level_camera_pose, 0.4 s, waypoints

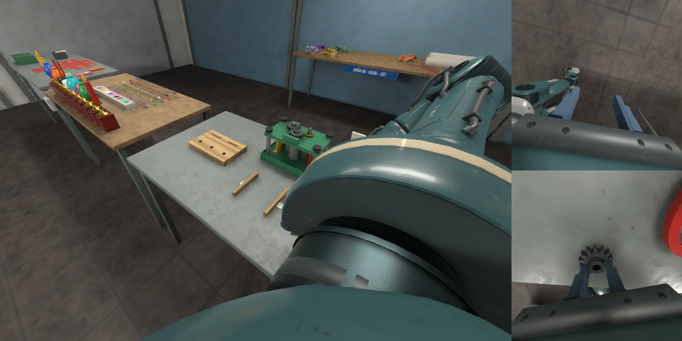R 148 549 267, -5 96 -29, 98 -1 -20, 29. L -448 231 -215, 0 100 -1, -80 0 61, 60. Base. Head -52 41. Camera 1380, 0 66 75, 100 0 0
R537637317495596471598499480029 L388558196500600499420500561060 B500500500 E500500

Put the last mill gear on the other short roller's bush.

R537635318495595471598499479000
